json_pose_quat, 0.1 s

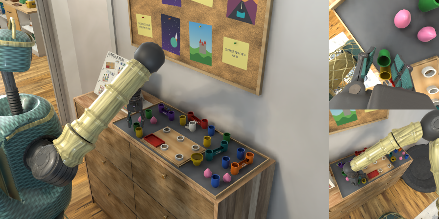R 661 77 62, 0 0 -100, 71 -71 0, 55. Base. Camera -244 -1204 1026, 57 66 -49, 75 -67 -3
{"arm": {"position": [0.661, 0.077, 0.062], "rotation": [0.001, -0.924, -0.382, 0.002], "gripper": 0.055}, "base": [0.000, 0.000, 0.000]}

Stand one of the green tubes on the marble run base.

{"arm": {"position": [0.661, 0.077, 0.045], "rotation": [0.000, -0.925, -0.381, 0.002]}}
